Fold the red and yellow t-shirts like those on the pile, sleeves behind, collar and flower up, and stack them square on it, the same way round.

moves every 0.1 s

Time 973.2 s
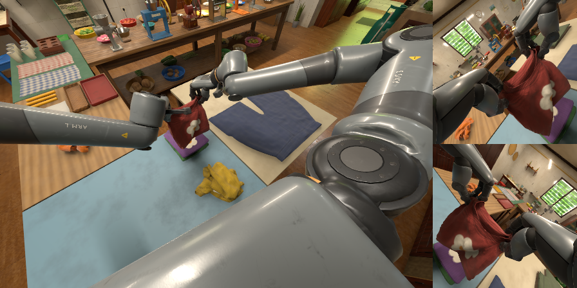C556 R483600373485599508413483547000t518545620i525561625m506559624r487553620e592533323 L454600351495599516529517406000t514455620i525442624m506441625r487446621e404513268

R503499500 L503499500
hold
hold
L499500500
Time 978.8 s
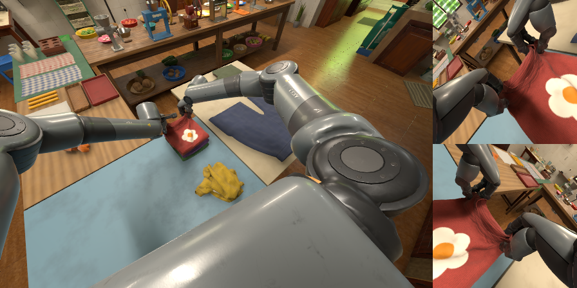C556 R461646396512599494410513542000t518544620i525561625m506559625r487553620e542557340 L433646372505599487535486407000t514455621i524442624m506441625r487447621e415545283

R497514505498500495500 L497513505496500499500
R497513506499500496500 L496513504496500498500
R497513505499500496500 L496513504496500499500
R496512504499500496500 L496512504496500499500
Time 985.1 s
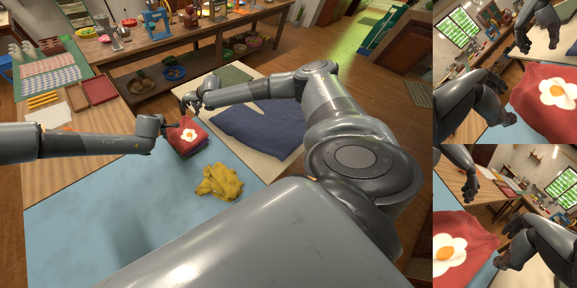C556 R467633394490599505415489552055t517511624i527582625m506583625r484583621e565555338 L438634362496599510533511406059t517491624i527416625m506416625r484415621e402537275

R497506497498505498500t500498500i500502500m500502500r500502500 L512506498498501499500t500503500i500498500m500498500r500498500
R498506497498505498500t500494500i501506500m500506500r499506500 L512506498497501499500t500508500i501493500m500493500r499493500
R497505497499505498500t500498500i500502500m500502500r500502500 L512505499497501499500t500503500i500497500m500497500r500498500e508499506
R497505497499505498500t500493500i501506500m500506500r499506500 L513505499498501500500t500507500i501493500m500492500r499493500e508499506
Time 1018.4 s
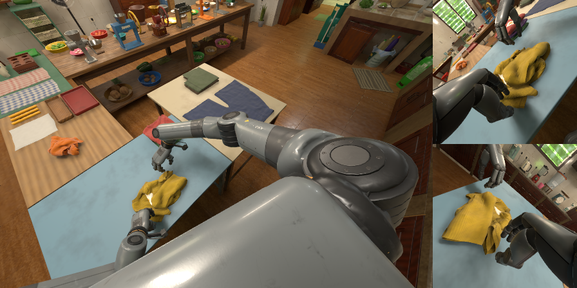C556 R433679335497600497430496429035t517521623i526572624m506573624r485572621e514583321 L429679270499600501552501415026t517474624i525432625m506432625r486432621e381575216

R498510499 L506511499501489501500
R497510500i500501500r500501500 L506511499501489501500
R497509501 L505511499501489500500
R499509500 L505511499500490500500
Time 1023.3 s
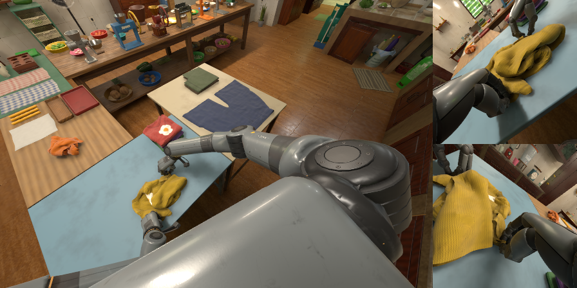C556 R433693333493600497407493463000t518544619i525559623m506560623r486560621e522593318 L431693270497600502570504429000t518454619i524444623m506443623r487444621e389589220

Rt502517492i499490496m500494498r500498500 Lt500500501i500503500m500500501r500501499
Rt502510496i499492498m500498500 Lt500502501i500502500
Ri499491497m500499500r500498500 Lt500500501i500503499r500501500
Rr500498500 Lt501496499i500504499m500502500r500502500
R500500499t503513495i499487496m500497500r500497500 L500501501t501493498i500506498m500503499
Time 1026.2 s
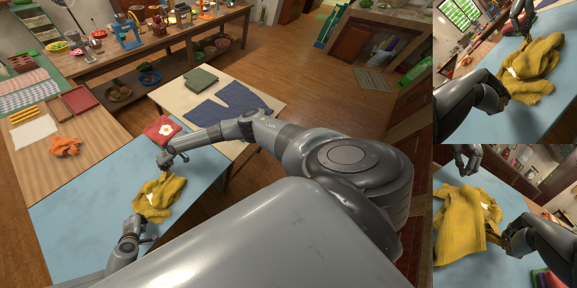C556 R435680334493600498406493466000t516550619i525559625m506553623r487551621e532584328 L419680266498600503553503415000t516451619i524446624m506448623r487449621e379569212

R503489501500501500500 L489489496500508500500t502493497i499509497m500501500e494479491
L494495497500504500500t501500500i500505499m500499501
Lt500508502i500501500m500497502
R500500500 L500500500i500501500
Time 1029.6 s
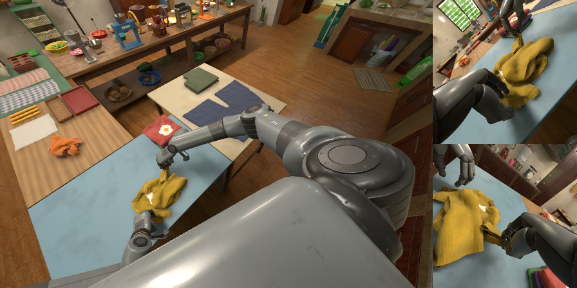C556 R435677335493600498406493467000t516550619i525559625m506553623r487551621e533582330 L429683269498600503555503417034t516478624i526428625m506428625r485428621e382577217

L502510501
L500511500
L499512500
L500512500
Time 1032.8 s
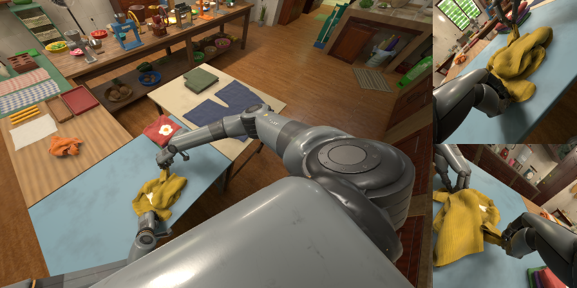C556 R435677335493600498406493467000t516550619i525559625m506553623r487551621e533582330 L428693271499600503555503417000t517456620i524444623m506443623r487445621e385583220

Lm500506498r500501500
Lt504478489i499516493m500507497r500502500
L499502501
Lt504477488
Lm500508497
hold
Li499516493
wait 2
L497498500i499516493
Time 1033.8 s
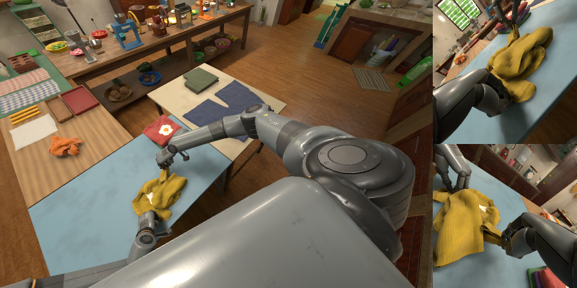C556 R435677335493600498406493467000t516550619i525559625m506553623r487551621e533582330 L428692271499600503555503417000t516456621i524444623m506443623r487447621e385583220

L495494499
L495492499i499517493r500501500
L496491499
L493489497500502500500
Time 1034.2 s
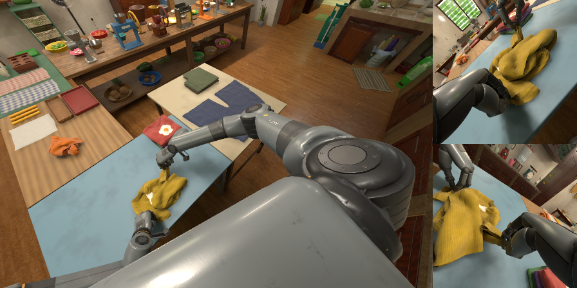C556 R435677335493600498406493467000t516550619i525559625m506553623r487551621e534582330 L426689270499600503555503416000t516456621i524445624m506444623r487448621e384580218

L490487496500505500500t505476488m500508497
L489487495500506500500
L489487495500506500500e492480494
L488487495500506500500i499517492m500509496r500501500e493480494
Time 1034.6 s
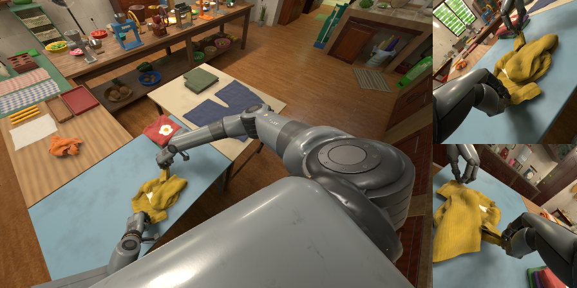C556 R435677335493600498406493467000t516550619i525559625m506553623r487551621e534582330 L421683268499600503547503412000t516455621i524445624m506443624r487448621e380572215

L488487496500505500500i499518492e494481492
L489487496500505500500t505476487e494480491
L490487496500505500500
L493492497500504500500
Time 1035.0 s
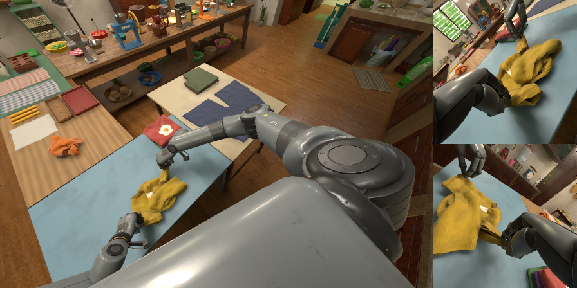C556 R435677335493600498406493467000t516550619i525559625m506553623r487551621e533582330 L416677266499600503540503409000t516455621i524445624m506443624r487449621e378564211

hold
hold
hold
hold
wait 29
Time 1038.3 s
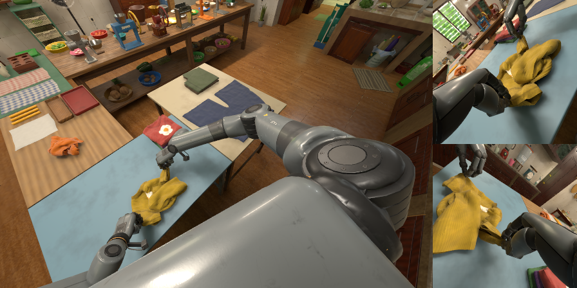C556 R435677335493600498406493467000t516550619i525559625m506553623r487551621e533582330 L416677266499600503539503408000t516455621i524445624m506443624r487449621e378563211

Le502504489
Le504507478
Le506509475
L501499500501500500500e507509476
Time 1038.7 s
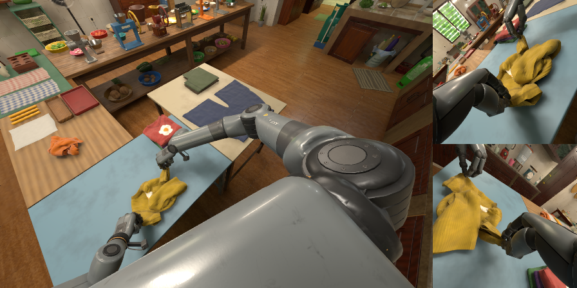C556 R435677335493600498406493467000t516550619i525559625m506553623r487551621e534582330 L416677266499600503539503408000t516455621i524445624m506443624r487449621e379565203

Le508509477
Le508508477
Le509509478
L500500500e510510479
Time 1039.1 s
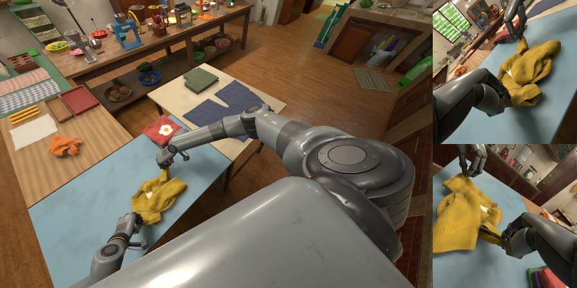C556 R435677335493600498406493467000t516550619i525559625m506553623r487551621e533582330 L416677266499600503539503408000t516455621i524445624m506443624r487449621e383569193

Le512511479
L500500500e513511479
Le514511479
Le516512479
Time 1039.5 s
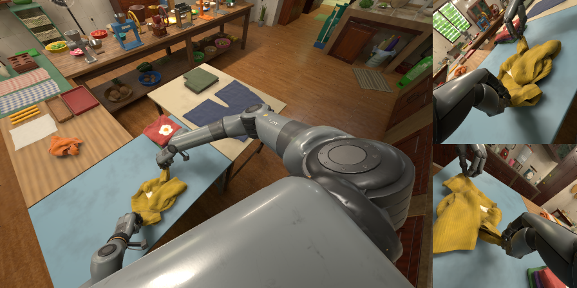C556 R435677335493600498406493467000t516550619i525559625m506553623r487551621e534582330 L416677266499600503539503408000t516455621i524445624m506443624r487449621e388574184

Le517512479
L499499500e518511480
R501495501500501500500 L492495499501502501500e508499486
R503490502500502500500 L485490497502504501500
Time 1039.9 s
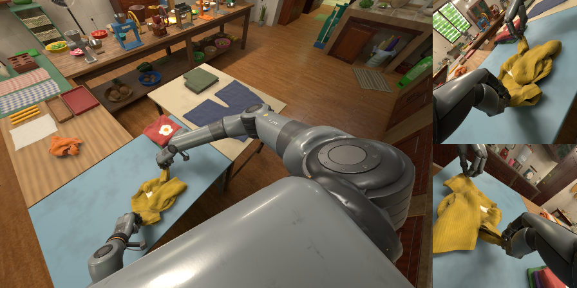C556 R435676335493600498406493467000t516550619i525559625m506553623r487551621e534582330 L414676266499600504538504408000t516455621i524445624m506443624r487449621e394577176

R504488502500503501500 L481488496502506500500
R503488502499503501500 L480488497501506500500
R504488502499503501500 L480489496501506500500
R504487502500503501500 L481488496502506500500
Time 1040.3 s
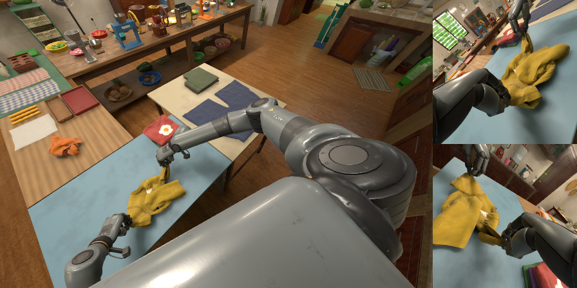C556 R437671336492600498405491472000t516550619i525559625m506553623r487551621e538578333 L406671265499600506529506405000t516455621i524445624m506443624r487449621e391567174

R504487501500502501500 L480488496502506501500
R504488501500502500500 L480488496502506501500
R504488501499503500500 L481488496502506500500
R503488501499503501500 L480488496501506500500
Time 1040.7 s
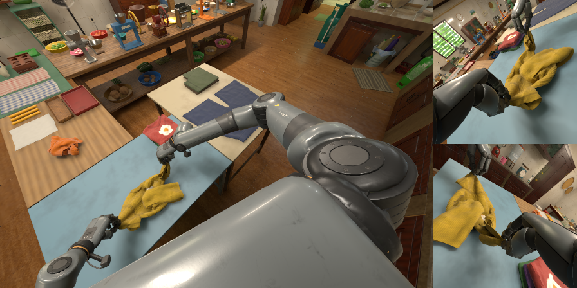C556 R439665336491600497404491475000t516550619i525559625m506553623r487551621e543575334 L397665263499600509520509403000t516455621i524446624m506443624r487449621e391560171

R503488502500503501500e507491504 L481488497501505500500
R504487502500502501500e507491504 L481488497502505501500
R502484503500502502500 L482486498502505501500
R500482503500503502500 L484482500502504500500
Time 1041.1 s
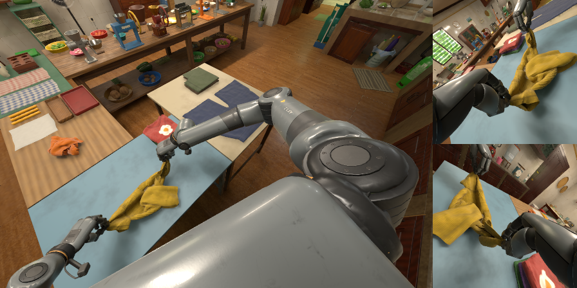C556 R440659337489599498403489479000t516550619i525559625m506553623r487551621e546572336 L389660262499599511512512401000t516455621i524446624m506443624r487449621e397560164

R499481504500503502500 L486480502502503500500
R499481504499503503500 L487481502503502501500
R498481504499503503500 L487481502503502501500e510503491
R498481504500503502500 L487480502503503500500e508502493
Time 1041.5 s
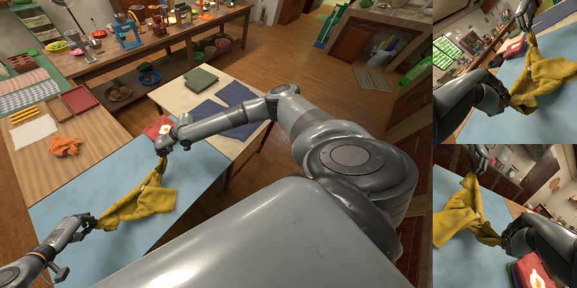C556 R439652339485599498403485483000t516550619i525559625m506553623r487551621e550570336 L384652262499599515508515401000t516455621i524446624m506443624r487449621e401561160

R498480504500503502500 L486480502502503500500e505500495
R498480504499502503500 L487481502502502500500
R499480504499502503500 L487481502503502500500
R499480504500503503500 L487480503503503500500
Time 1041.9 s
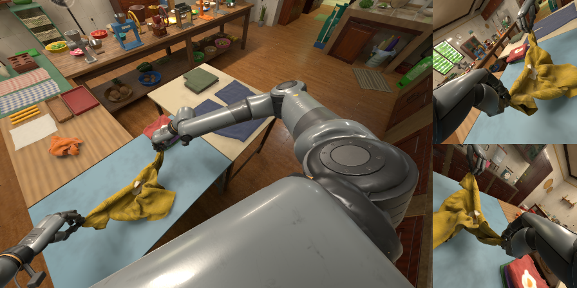C556 R438642341481598498403481488000t516550619i525559625m506553623r487551621e554567337 L377642264500598519504519402000t516455621i524446624m506443624r487449621e404561158

R499481503500503503500 L487481502502503500500
R498481503500503502500 L487481502502503500500
R498480504500503502500 L487481502503503500500
R498480504499503503500 L487481502503503500500
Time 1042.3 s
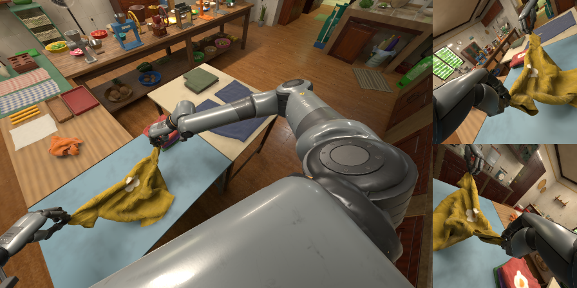C556 R437633343478597499403477492000t516550619i525559625m506553623r487551621e557566337 L371634265501597523499523403000t516455621i524446624m506443624r487449621e404561157

R499481504499503503500 L487480502502502500500
R499482503500502502500 L487481502502502501500
R499488502500501502500 L492488501
R500495501500501501500 L498496501501501500500
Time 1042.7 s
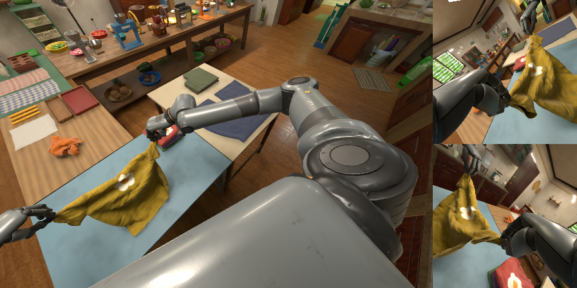C556 R437626344474597499404474496000t516550619i525559625m506553623r487551621e559565337 L366626266501597526496526403000t516455621i524446624m506443624r487449621e403560158

R500499500
hold
hold
hold
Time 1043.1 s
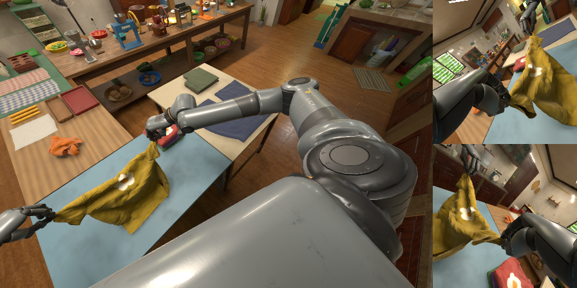C556 R437626344474597499404474496000t516550619i525559625m506553623r487551621e559565337 L366626266501596526496526404000t516455621i524446624m506443624r487449621e403561158

hold
hold
hold
hold
hold
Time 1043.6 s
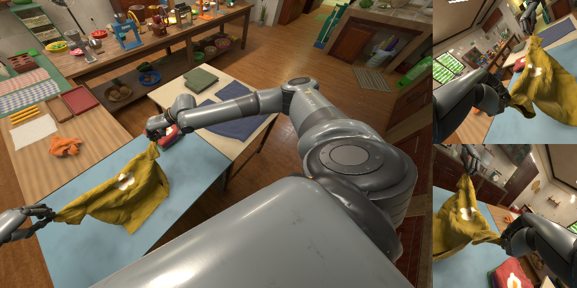C556 R437626344474597499404474496000t516550619i525559625m506553623r487551621e559565337 L366626266501596526496526404000t516455621i524446624m506443624r487449621e403561158

hold
hold
hold
R500498500 L500498500
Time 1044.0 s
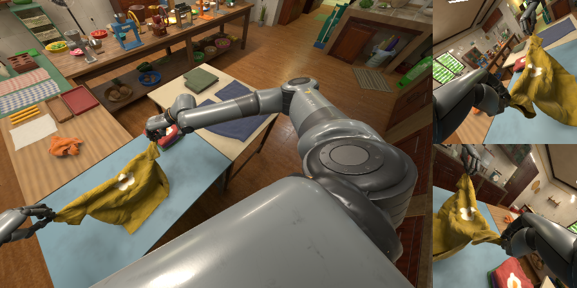C556 R437626344474597499404474496000t516550619i525559625m506553623r487551621e559565337 L366626266501596526496526404000t516455621i524446624m506443624r487449621e403561158

R500492500e499489501 L500492500e500493500
R500485500e499481501 L500485499e500486500
R501479500e500479500 L500479499e500480500
R501475500e501477500 L501474499e500476499
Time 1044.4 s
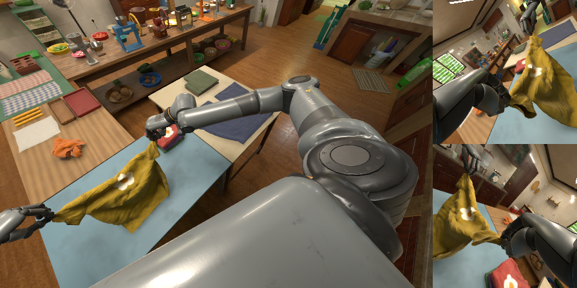C556 R437625344474597499404474496000t516550619i525559625m506553623r487551621e559565337 L366625266501596526496526404000t516455621i524446624m506443624r487449621e403562158

R501475500e500477500 L501475500e500476500
R501477500e500478500 L500478500e500478500
R500478500e500478500 L500478500e500478500
R500478501e500478500 L500478500e500478500
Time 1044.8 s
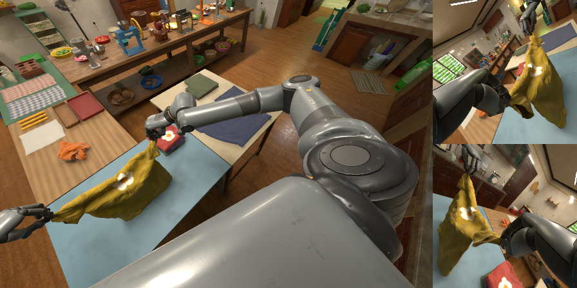C556 R437624344474597499404474496000t516550619i525559625m506553623r487551621e559565337 L366625266501596526496526404000t516455621i524446624m506443624r487449621e403561158

R500479500e500479500 L500479500e500479500
R500479500e500479500 L500479500e500480500
R500479500e500479500 L500479500e500479500
R501481500e500480500 L500481500e500480501
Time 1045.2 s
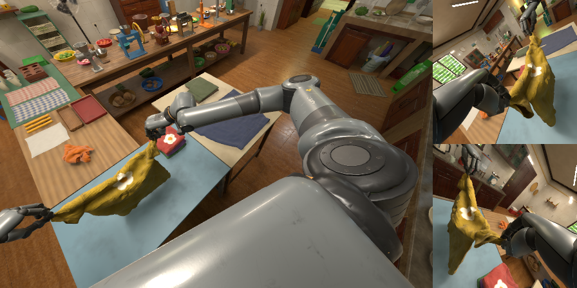C556 R436624344474597499404474496000t516550619i525559625m506553623r487551621e559564337 L366625266501596526496526404000t516455621i524446624m506443624r487449621e403560158

R501487500e499484499 L500487500e500484501
R500494500 L501494500e500492501
Le500498500
hold
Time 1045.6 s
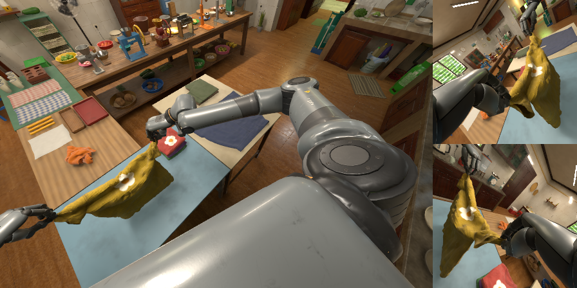C556 R437626344474597499404474496000t516550619i525559625m506553623r487551621e559565337 L366626266501596526496526404000t516455621i524446624m506443624r487449621e403561158

hold
hold
hold
R501499500 L500499501 B500500501
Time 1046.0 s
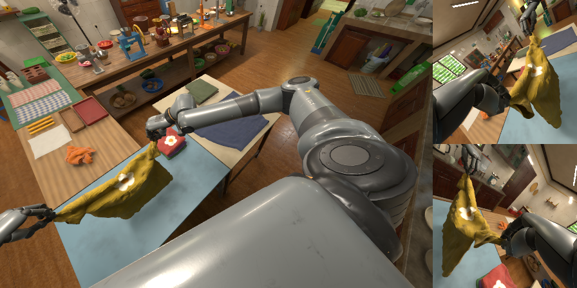C556 R437626344474597499404474496000t516550619i525559625m506553623r487551621e559565337 L366626266501596526496526404000t516455621i524446624m506443624r487449621e403561158

R502500501 L500499502 B500500503
R502500501 L501499502 B500500505
R503500501500501500500 L501500503500501500500 B500500508
R504499502 L502500504 B500500511
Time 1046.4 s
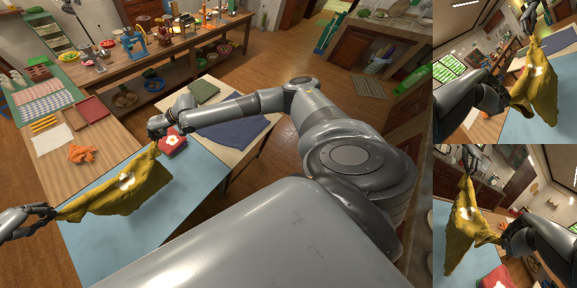C556 R438626345474597499404474497000t516550619i525559625m506553623r487551621e560564337 L366626267501596526495526404000t516455621i524446624m506443624r487449621e402561159

R506499503500501500500 L502500506500501500500 B500500513
R508499504500502500500 L503500508500502500500 B500500514
R510500505500503500500 L503499511500502500500 B500500515
R512500506500503500500 L505499513500503500500 B500500517
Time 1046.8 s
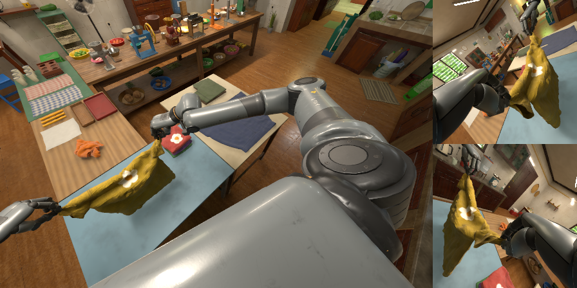C556 R442626347474597500403474500000t516550619i525559625m506553623r487551621e564564336 L368626271502597526492526404000t516455621i524446624m506443624r487449621e400561162

R513500507500503500500 L505499515500503500500 B500500519
R514500507500503500500 L506500515500503500500 B500500520
R516500507500503500500 L506500516500504500500 B500500521
R516499507499504500500 L507500518500504500500 B500500522
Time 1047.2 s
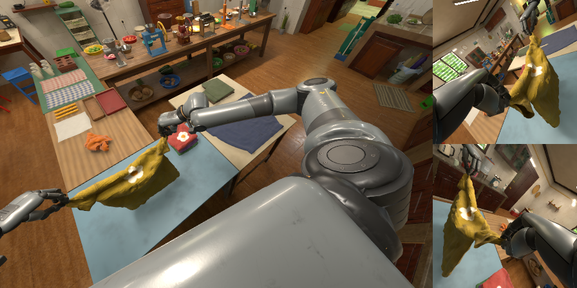C556 R448626350474597501404474505000t516550619i525559625m506553623r487551621e570564334 L371626278504597526487526404000t516455621i524446624m506443624r487449621e395561167

R518500508499504500500 L508499519500504500500e491506513 B500500523
R519500508500504500500 L509499520500504500500e492507513 B500500523
R520500508500504500500 L510500520501504500500e491505515 B500500523
R521500508500505500500 L510499520501505500500e490503516 B500500523
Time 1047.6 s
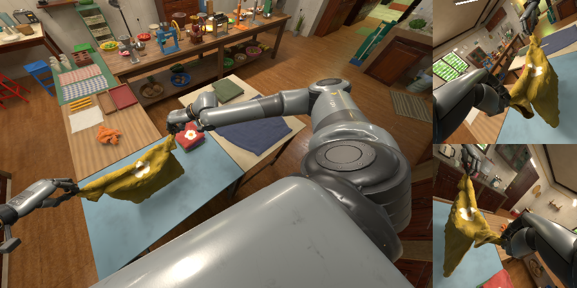C556 R456626354474597503404474511000t516550619i525559625m506553623r487551621e577563332 L375627287505596526480526406000t516455621i524446624m506443624r487449621e391563173

R521500507500505500500 L510499520500505500500e491505516 B500500523
R520500507500504500500 L510499520500504500500 B500500522
R520499507500504500500 L511500520500504500500 B500500521
R520500506500504500500 L511500519500504500500 B500500521
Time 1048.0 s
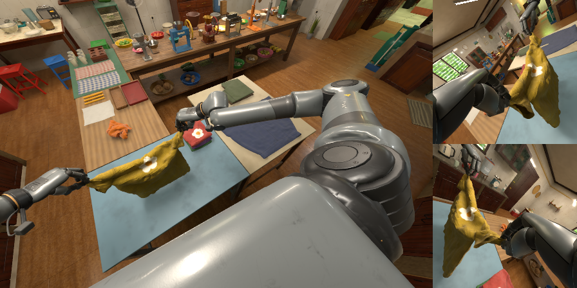C556 R466626357474596505405474518000t516550619i525559625m506553623r487551621e584561328 L379626296507597525474526407000t516455621i524446624m506443624r487449621e387565181

R519500506500504500500 L511499518500504500500 B500500519
R518500505500504500500 L511499517500504500500 B500500518
R518500504500504500500 L511499516500504500500 B500500516
R517500504500504500500 L510500515500504500500 B500500514
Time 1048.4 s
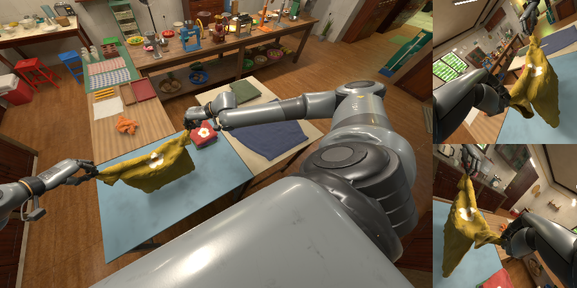C556 R474626359475596506406474524000t516550619i525559625m506553623r487551621e590560324 L384626304509597524468526409000t516455621i524446624m506443624r487449621e385567187

R515500503500503500500 L509500513500503500500 B500500512
R514500502500503500500 L508499512501502500500 B500500510
R512499503 L507499510501502500500 B500500508
R510500502500502500500 L506499508500502500500 B500500505
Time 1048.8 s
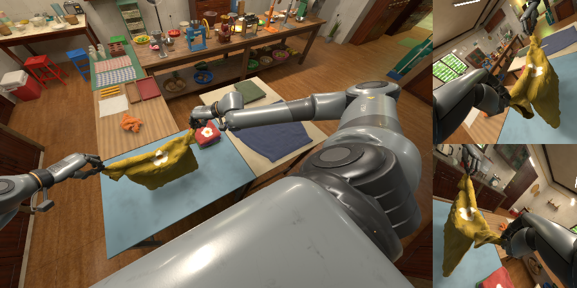C556 R479626361475596508407474527000t516550619i525559625m506553623r487551621e593558322 L387626309510596525465526410000t516455621i524446624m506443624r487449621e384570192

R507500501 L505500506500502500500 B500500503
R506500500499501500500 L504500505
R505499501500501500500 L503500504500501500500
R503500501
